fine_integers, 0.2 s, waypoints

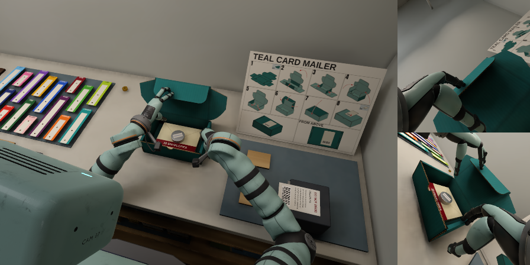R 524 -84 916, 13 8 -99, 86 49 15, 54, tips 12 6 105, 17 73 105, 3 72 105. L 601 72 999, 78 -17 -60, -59 11 -80, 81, tips 13 11 103, 18 -80 107, 4 -88 106. Base. Camera 52 -203 1617, 59 18 -79, 26 -96 -2
52389,-8433,91615,15341,26469,2061,5409,1230,608,10458,1748,7343,10511,324,7213,10507,60113,7170,99904,-15206,18567,-9375,8060,1293,1080,10311,1823,-8041,10687,383,-8823,10573,0,0,0

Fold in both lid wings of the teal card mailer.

52420,-8464,91252,15270,26673,1865,5237,1238,636,10458,1761,6835,10516,328,7411,10510,58420,7524,99141,-16591,20356,-7243,8060,1289,1065,10259,1713,-8018,10691,388,-8880,10549,61,-46,2
